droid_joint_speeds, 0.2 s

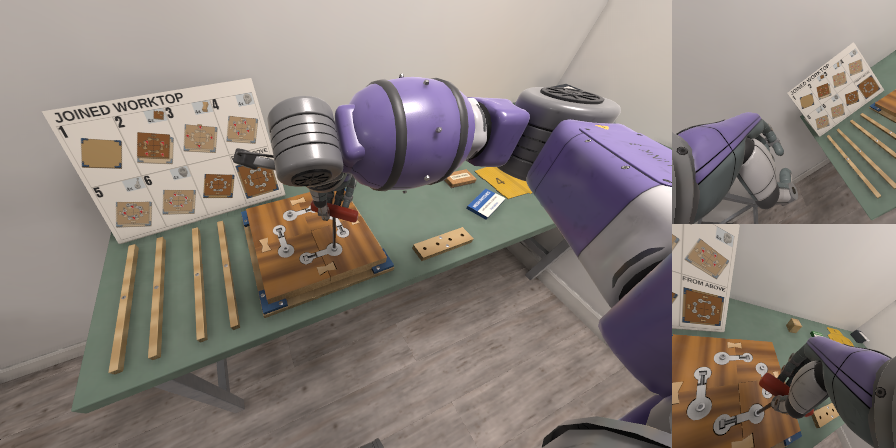R joints 101 40 -83 125 50 -114 116, 454 -142 167, 0 0 -100, 76 -65 0, 18, tips 16 30 124, 21 64 125, 4 63 125, -12 61 121. L joints 134 87 -70 110 91 -96 23, 397 401 408, 0 0 -100, -100 0 0, 12, tips 18 -28 106, 18 -66 108, 6 -43 74, -10 -40 65. Torso joints 469. Base. Head -22 49. Camera 140 -29 504, 61 -24 -76, -37 -93 0

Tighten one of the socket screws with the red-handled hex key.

[0.38, 0.03, -0.25, 0.03, 0.27, 0.14, 0.08, 0.67, 0.000, -0.033, 0.000, 0.000, 0.026, 0.000, 0.000, 0.032, 0.000, 0.000, 0.043, 0.001, 0.01, 0.00, 0.00, 0.00, 0.00, -0.01, 0.01, 0.87, 0.000, 0.000, 0.000, 0.000, 0.000, 0.000, 0.000, 0.000, 0.000, 0.000, 0.000, 0.000, -0.001, 0.000, 0.000, 0.00, 0.00, 0.00]
